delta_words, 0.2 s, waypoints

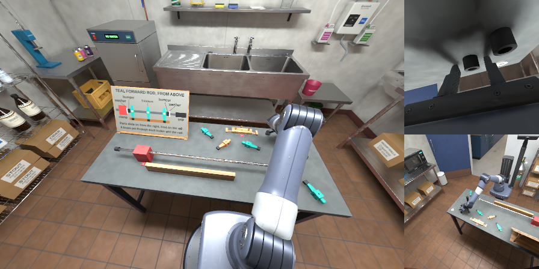R 556 656 522, 70 70 -9, 13 0 99, 46. Base. Head 8 48. Camera 1526, 0 74 67, 100 0 0

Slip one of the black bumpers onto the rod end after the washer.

R right 1 down 1 tipaway 0 B500500500
